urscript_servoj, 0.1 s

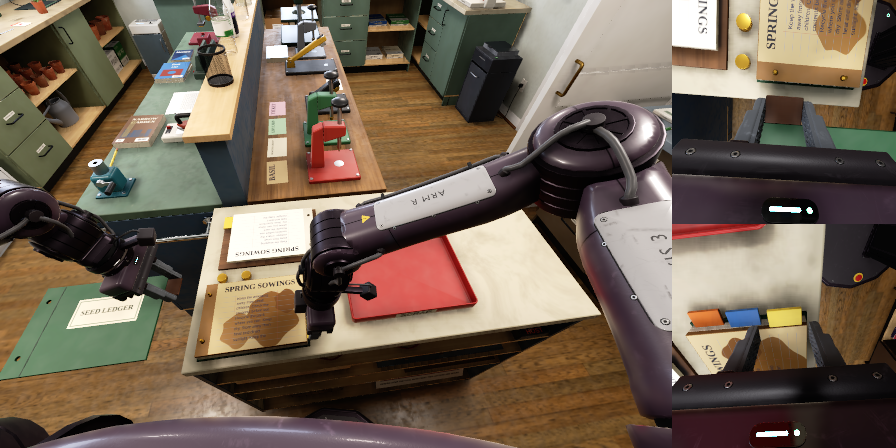R joints 98 4 -118 105 -51 1 88, 345 74 71, -4 17 -98, -98 -20 0, 54. L joints 105 93 -118 110 -69 13 -151, 376 381 119, 7 -34 -94, -98 -20 0, 39. Torso joints 816. Base. Head 4 50. Camera 132 9 662, 63 5 -77, 7 -100 0
servoj([1.7106, 0.0653, -2.0670, 1.8332, -0.8894, 0.0185, 1.5400]) # right
rq_move(130) # right
servoj([1.8388, 1.6214, -2.0544, 1.9218, -1.1972, 0.2190, -2.6313]) # left
rq_move(164) # left
set_torso([0.816])
set_base([0.000, 0.000, 0.0000])
set_head([0.0739, 0.8795])

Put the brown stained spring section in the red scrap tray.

servoj([1.6866, 0.0552, -2.0840, 1.8125, -0.8769, 0.0062, 1.5186]) # right
rq_move(137) # right
servoj([1.8391, 1.6175, -2.0538, 1.9210, -1.2012, 0.2165, -2.6279]) # left
rq_move(195) # left
set_base([0.000, 0.000, 0.0002])
